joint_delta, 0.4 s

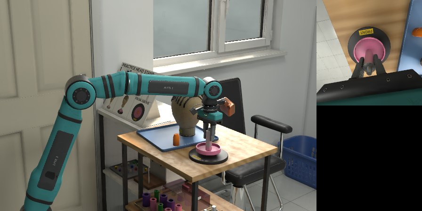R joints 16 17 80 0 84 -26, 797 -216 95, 0 0 -100, -17 99 0, 27. Camera -309 -1720 817, 47 83 -30, 87 -49 0

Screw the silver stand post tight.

R500501499500500925473
